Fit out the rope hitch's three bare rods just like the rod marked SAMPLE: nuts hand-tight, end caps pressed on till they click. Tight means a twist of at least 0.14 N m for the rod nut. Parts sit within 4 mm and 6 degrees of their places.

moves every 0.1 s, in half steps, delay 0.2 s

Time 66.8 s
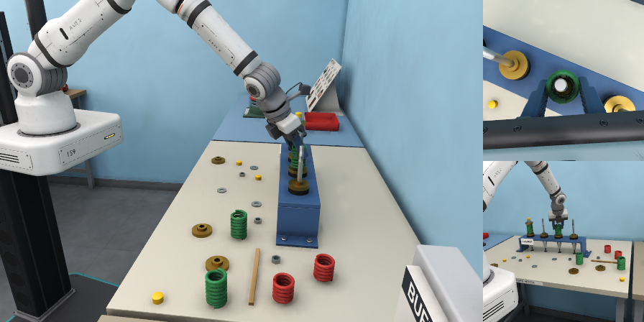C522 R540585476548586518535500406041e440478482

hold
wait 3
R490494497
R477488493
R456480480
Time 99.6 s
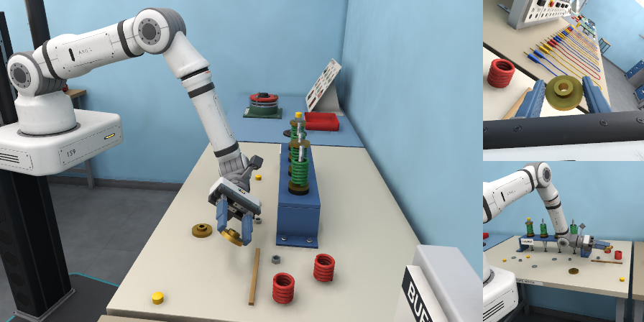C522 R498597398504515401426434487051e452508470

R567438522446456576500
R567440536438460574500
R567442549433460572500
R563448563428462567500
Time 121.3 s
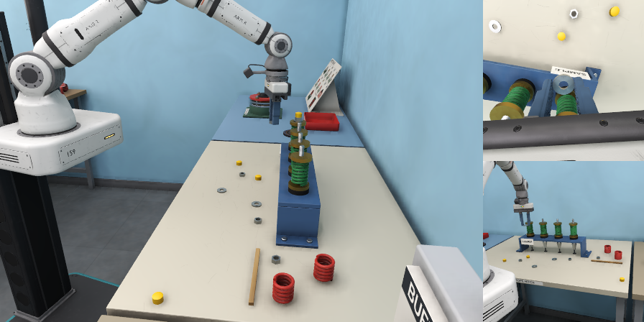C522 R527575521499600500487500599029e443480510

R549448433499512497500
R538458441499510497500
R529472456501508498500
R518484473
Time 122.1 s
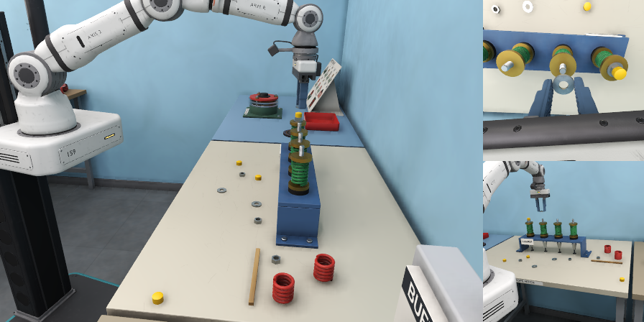C522 R542559501500600500499500600029e450490500

R500512500
R498524499
R497540501
R497550501
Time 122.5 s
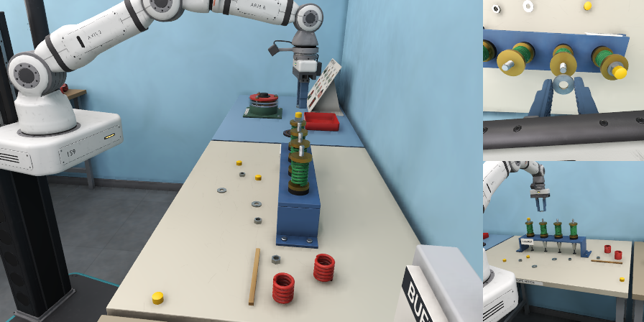C522 R542559501500600500499500600029e450491500

R497546501
R498532499
R498518499
R500512500
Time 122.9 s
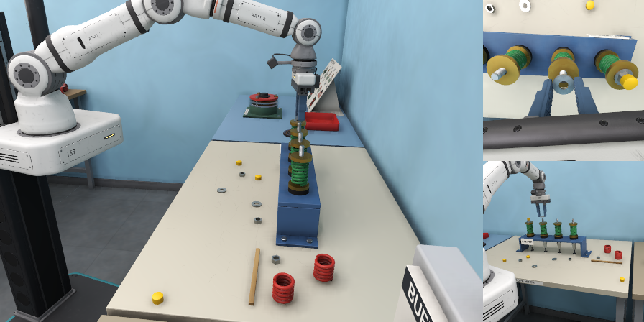C522 R542568501500600500499500600029e451492500

hold
hold
hold
hold
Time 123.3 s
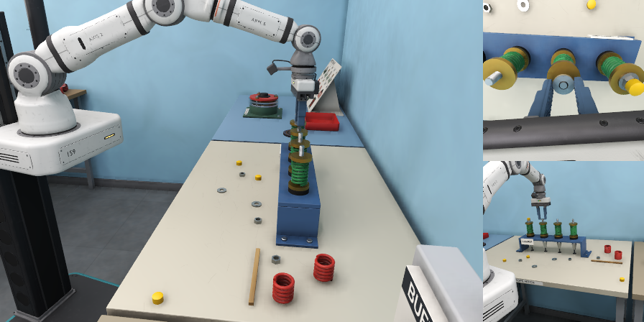C522 R542571501500600500499500600029e451493500

hold
R500510500
R498522499
R498526499
R500522500
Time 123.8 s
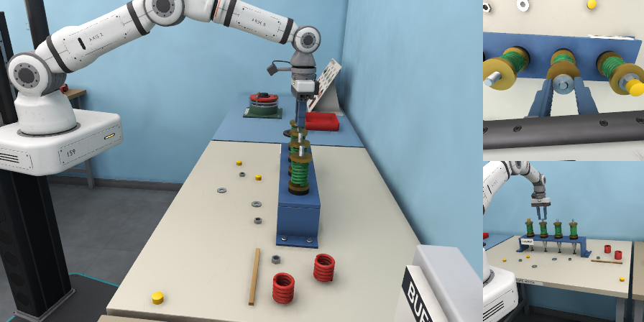C522 R542572501500600500499500600029e451493500

R499512502
hold
hold
hold
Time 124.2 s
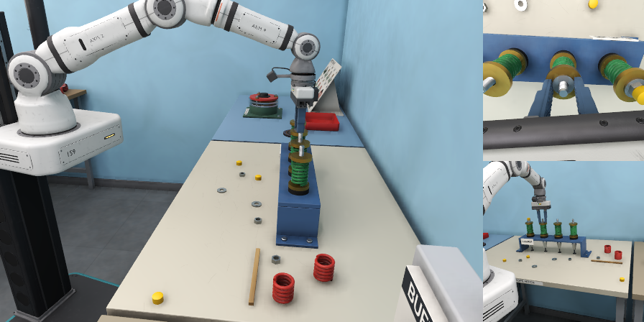C522 R542576501500600500499500600029e452495500

R500500500500500500515
R500500500500500500513
hold
hold
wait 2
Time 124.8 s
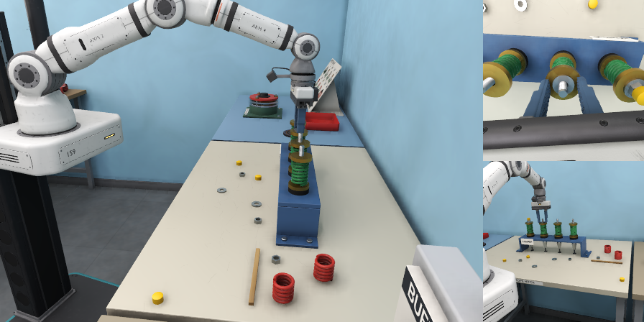C522 R542576501500600500499500600041e452495500

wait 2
R500488500
R498478499500500500508
R485472499
R467478499
R447506498
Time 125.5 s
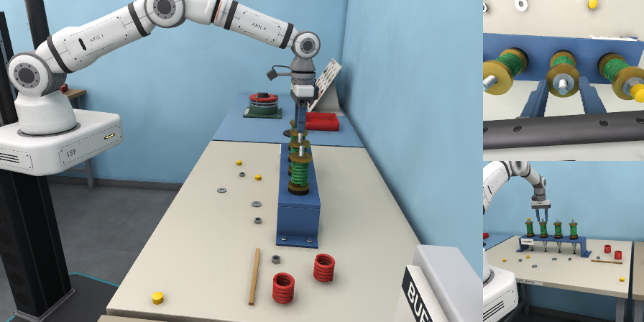C522 R542574501500600500499500600042e451494500

R429540498
R419564497
R416566498
R414566497
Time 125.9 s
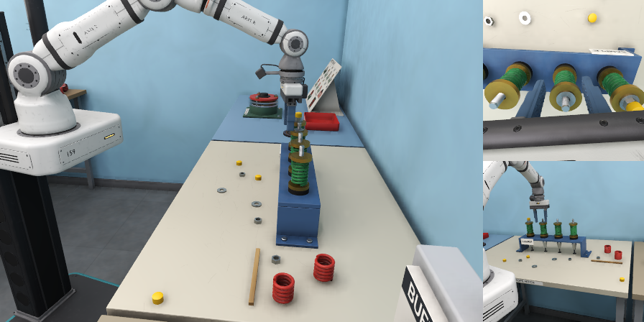C522 R532576501500600500499500600050e446483500

R414566497
R414566497
R414566497
R416566498
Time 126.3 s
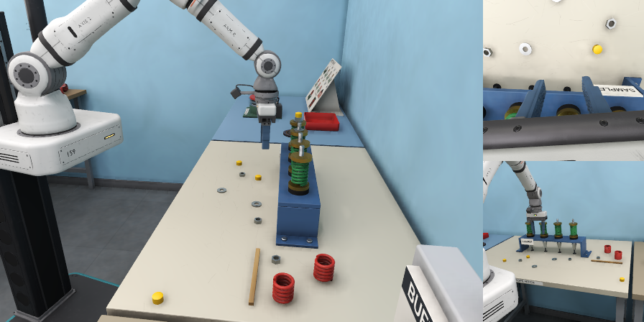C522 R515590500500600500499500600050e440476500

R416566498500502500500
R419568497
R423570497
R441572497
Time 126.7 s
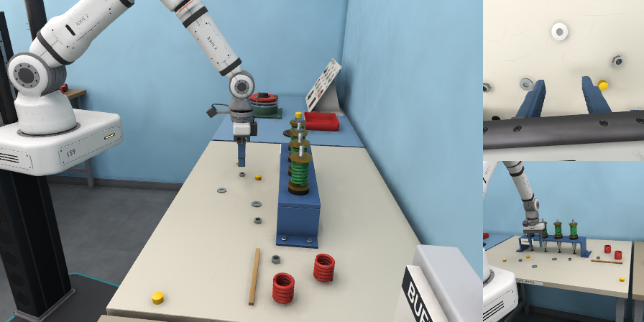C522 R498603500501600500500500600050e438473500

R462570499
R482554500
R494534499
R500514500
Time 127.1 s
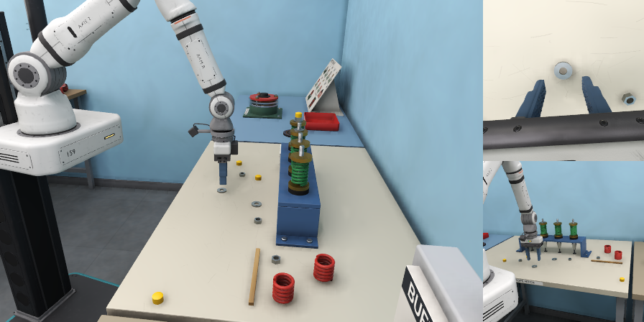C522 R486618499500600500500500600050e442477499

hold
hold
hold
R500506500
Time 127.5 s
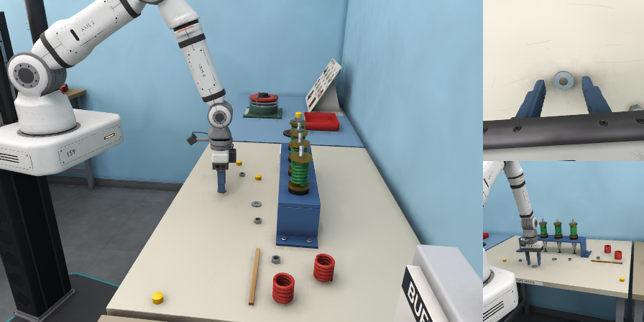C522 R485623499500600500500500600050e444481499

R500512500499500502489
R500514500
R500512500
R498508499
hold
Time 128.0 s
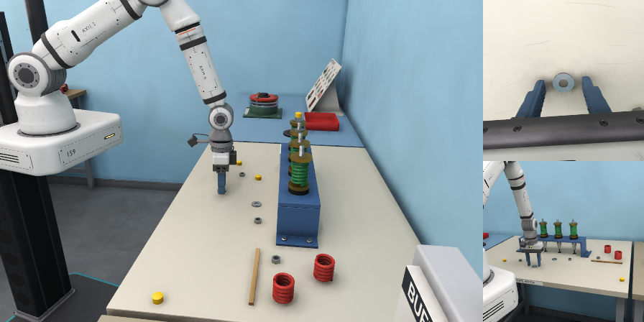C522 R485625499500600500500500600046e445482499

hold
R500500500500500500461
hold
hold
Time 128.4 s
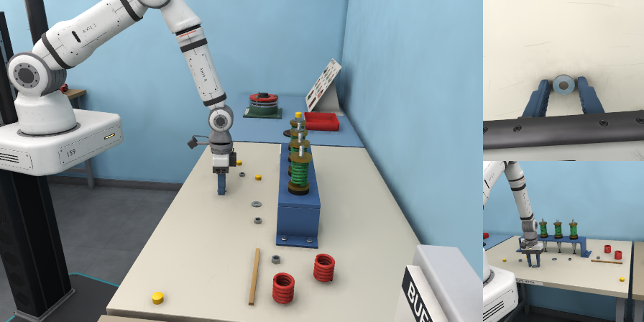C522 R485626499500600500500500600039e445483499

hold
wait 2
R500488500
R502474501
R510448498
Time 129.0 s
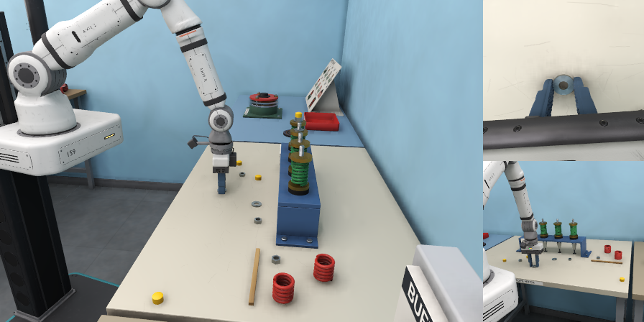C522 R485626499500600500500500600027e445483499

R521430495
R542416487500502500500
R558414482500504500500
R566410479501506498500
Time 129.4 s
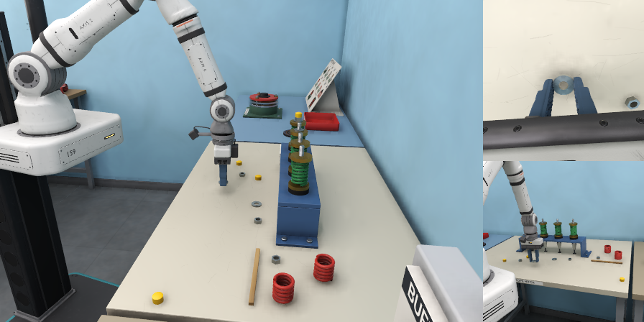C522 R487617499500600500500500600027e441477499

R563408478501506498500
R564410476
R569414474500504500500
R577420471500506500500
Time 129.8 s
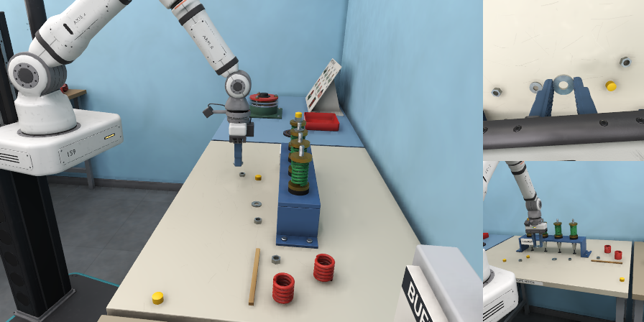C522 R499598495501600500504500600027e436471497

R580424471500506500500
R579428468500504500500
R580430466500504500500
R581430462498506499500
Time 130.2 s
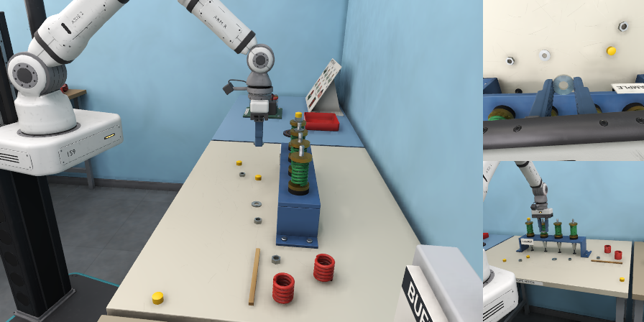C522 R514581489500600500507500600027e437471494

R578432461497506501500
R566440462499506502500
R553450466
R535466475500504500500
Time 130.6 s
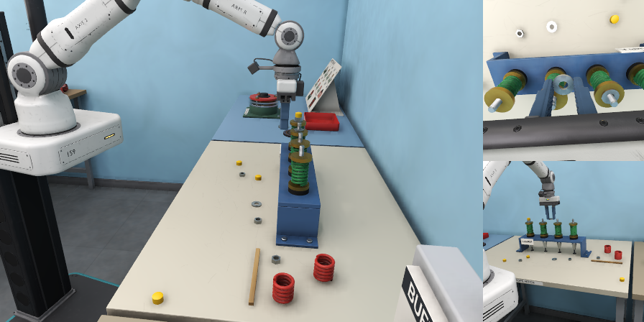C522 R530567482500600500511500599027e443479491

R521480486
hold
R504496497
hold
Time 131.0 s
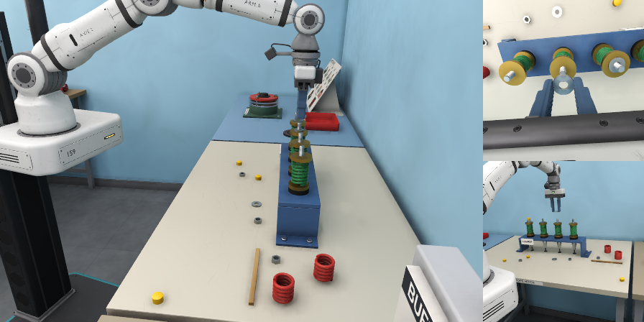C522 R538559476499600500513500599027e448488488

hold
R499512502
R499524502
R498542499
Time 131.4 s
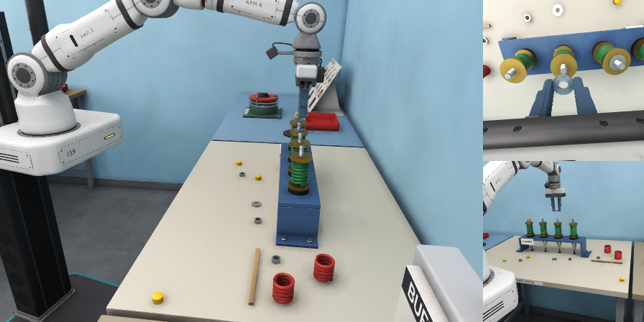C522 R539559476499600500513500599027e448488488

R500550500
R498544499
R499530502
R500518500
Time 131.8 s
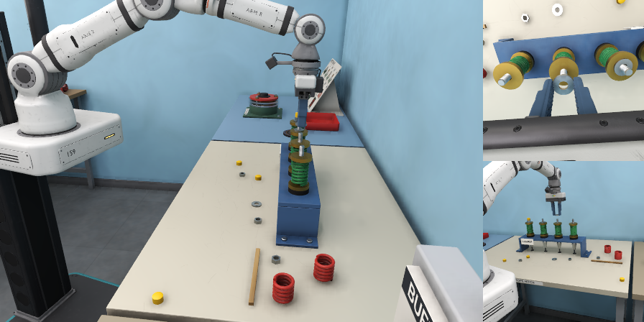C522 R539566476499600500513500599027e449490488

R500514500
hold
hold
hold
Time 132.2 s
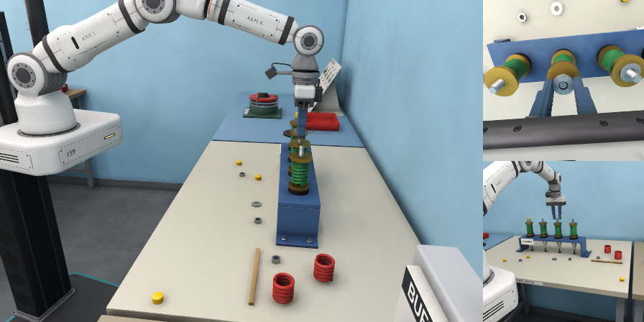C522 R539571476499600500513500599027e449492488

hold
hold
R498510499
R498522499
R500526500
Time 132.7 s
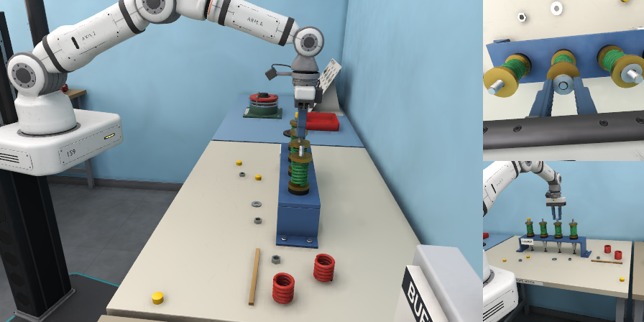C522 R539571476499600500513500599027e449492488

R500522500
hold
hold
R500500500
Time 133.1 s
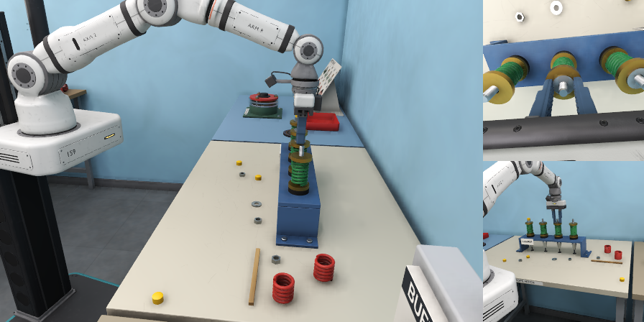C522 R539576476499600500513500599027e450493488

hold
R500500500500500500515
hold
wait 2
R499500502
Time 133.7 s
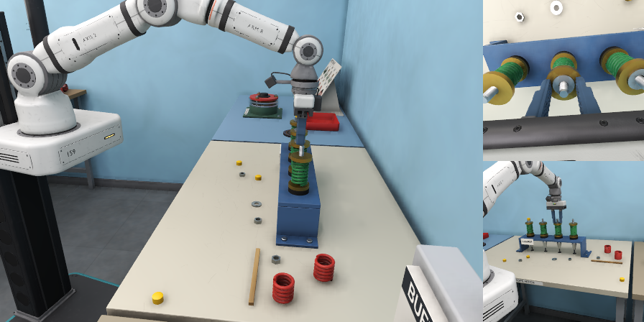C522 R539576476499600500513500599038e450493488

hold
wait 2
R500488500
R497478501500500500508
R484474501
